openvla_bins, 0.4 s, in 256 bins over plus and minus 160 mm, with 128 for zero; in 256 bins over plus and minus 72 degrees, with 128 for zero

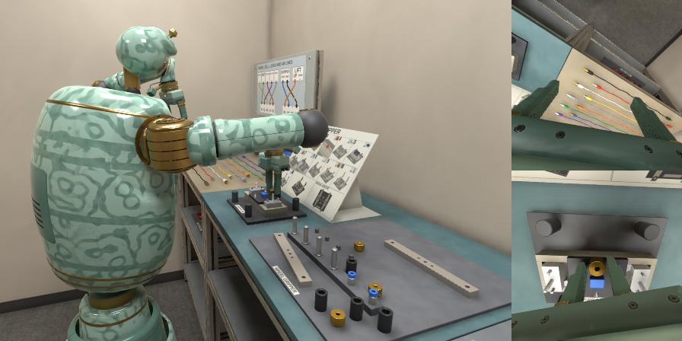R 59 64 1091, 0 97 23, 58 19 -79, 31. L -305 -191 1260, 16 92 36, -65 -18 74, 110. Base. Camera 388, 0 -97 -24

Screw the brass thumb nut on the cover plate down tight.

128 128 128 128 50 109 73 128 128 128 128 128 128 255 128 128 128
